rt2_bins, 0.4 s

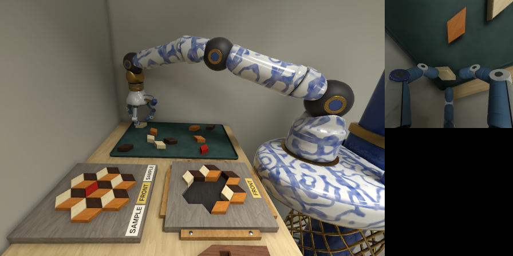R 659 -262 36, -1 -11 -99, 88 47 -6, 43, tips 0 -30 133, 25 15 133, -25 15 133. Base. Camera 462 467 338, -5 -91 -41, -100 3 5

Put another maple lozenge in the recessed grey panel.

0 128 128 121 129 127 130 178 128 128 128 128 128 128 128 128 128 128 128 128
